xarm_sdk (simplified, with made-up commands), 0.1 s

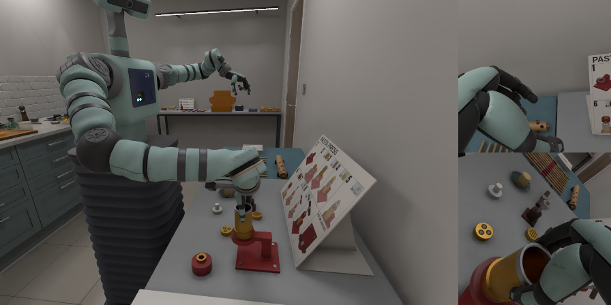R 476 -301 148, -1 -1 -100, 6 100 -1, 42, tips 12 12 104, 18 67 105, 3 66 105. L 438 200 441, 24 -43 -87, -87 -50 0, 34, tips 13 -7 105, 13 -71 105, 5 -36 62. Base. Camera 509 -828 499, -12 94 -32, 99 13 -2
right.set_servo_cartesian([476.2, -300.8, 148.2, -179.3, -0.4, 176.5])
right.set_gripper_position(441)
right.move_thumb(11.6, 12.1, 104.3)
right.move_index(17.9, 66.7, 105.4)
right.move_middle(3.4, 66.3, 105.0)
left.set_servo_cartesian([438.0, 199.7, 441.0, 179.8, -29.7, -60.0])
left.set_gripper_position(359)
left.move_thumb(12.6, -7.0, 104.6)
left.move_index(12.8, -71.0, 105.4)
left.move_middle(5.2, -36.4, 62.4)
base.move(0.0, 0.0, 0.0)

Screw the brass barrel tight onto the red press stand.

right.set_servo_cartesian([475.2, -300.3, 147.6, -179.8, -0.3, 151.5])
right.set_gripper_position(281)
right.move_thumb(14.8, 32.5, 100.4)
right.move_index(16.8, 53.5, 103.4)
right.move_middle(3.5, 58.1, 104.0)
left.set_servo_cartesian([437.4, 199.9, 441.2, 179.8, -29.7, -60.0])
left.move_thumb(12.7, -7.1, 104.6)
left.move_index(12.8, -71.2, 105.4)
left.move_middle(5.2, -36.2, 61.8)
base.move(-0.1, -0.1, 0.0)
